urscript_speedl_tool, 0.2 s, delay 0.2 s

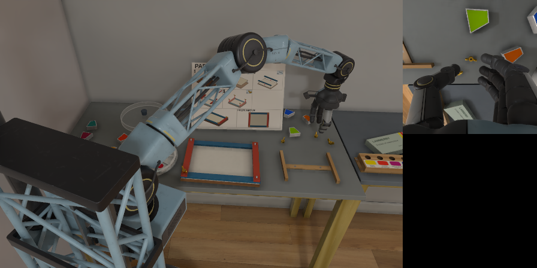R 515 786 1063, 0 100 0, 14 0 99, 43, tips 0 -34 176, 30 32 178, 0 32 178, -30 32 178. Base. Camera 864, 0 62 78, 100 0 0

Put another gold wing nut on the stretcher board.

speedl(in_tool([0.008, 0.005, 0.032, 0.00, 0.00, 0.09]), a=5)
rq_move(183)
set_thumb([0.000, 0.000, 0.000])
set_index([0.000, 0.000, 0.000])
set_middle([0.000, 0.000, 0.000])
set_ring([0.000, 0.000, 0.000])
set_base([0.000, 0.000, 0.00])
